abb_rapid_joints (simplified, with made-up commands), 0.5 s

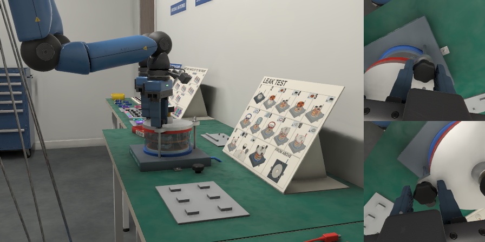R joints -10 2 99 0 -101 -130, 443 -151 143, 0 0 -100, 64 77 0, 41. L joints -29 11 87 0 -99 170, 453 8 145, 0 0 -100, 64 77 0, 35. Torso joints 842. Base. Camera 146 -1206 342, 32 93 -18, 94 -33 1
T_ROB_R: MoveAbsJ [-10.1,2.0,98.6,0.0,-100.6,-130.4], v10, fine, tool0;
T_ROB_R: g_MoveTo 41.0;
T_ROB_L: MoveAbsJ [-29.2,11.2,87.4,-0.1,-98.5,169.7], v10, fine, tool0;
T_ROB_L: g_MoveTo 35.2;
Set_torso [841.7];
Set_base [0.0,0.0,0.0];

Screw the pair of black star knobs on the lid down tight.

T_ROB_R: MoveAbsJ [-9.9,1.8,98.8,0.2,-100.3,-119.0], v10, fine, tool0;
T_ROB_R: g_MoveTo 23.0;
T_ROB_L: MoveAbsJ [-29.2,11.0,87.6,-0.1,-98.5,158.1], v10, fine, tool0;
T_ROB_L: g_MoveTo 23.2;
